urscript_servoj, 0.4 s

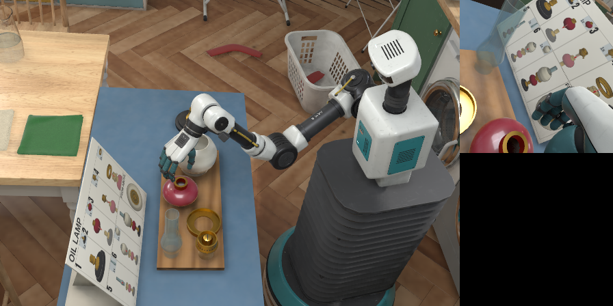R joints 63 -14 83 5 -101 -19, 664 -82 907, 0 0 -100, 87 50 0, 58, tips 15 10 124, 21 83 125, 4 83 125, -12 84 122, -27 86 109. Torso joints 205. Base. Camera 892 935 2121, -24 -64 -73, -96 25 9
servoj([1.1032, -0.2370, 1.4415, 0.0838, -1.7696, -0.3351])
rq_move(102)
set_thumb([0.015, 0.010, 0.124])
set_index([0.021, 0.083, 0.125])
set_middle([0.004, 0.083, 0.125])
set_ring([-0.012, 0.084, 0.122])
set_little([-0.027, 0.086, 0.109])
set_torso([0.205])
set_base([0.000, 0.000, 0.0000])

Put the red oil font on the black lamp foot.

servoj([1.0302, -0.2365, 1.4461, 0.0780, -1.7047, -0.3582])
rq_move(101)
